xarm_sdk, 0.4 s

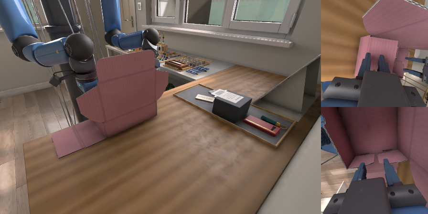R 434 -85 842, -3 -3 -100, 100 -2 -3, 46. L 451 145 879, 43 -45 -78, -1 -87 49, 22. Base. Camera 963 -205 1158, -66 54 -53, 64 77 0
right.set_servo_cartesian([433.9, -85.0, 841.9, -178.2, 1.8, 89.2])
right.set_gripper_position(415)
left.set_servo_cartesian([450.8, 144.6, 878.7, 148.0, -22.2, 12.8])
left.set_gripper_position(196)
base.move(0.0, 0.0, 0.0)

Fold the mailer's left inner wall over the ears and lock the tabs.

right.set_servo_cartesian([433.4, -85.3, 834.3, -177.7, 1.8, 89.2])
right.set_gripper_position(427)
left.set_servo_cartesian([457.6, 134.0, 861.8, 161.8, -27.3, 7.9])
left.set_gripper_position(636)
base.move(0.0, -0.1, 0.0)
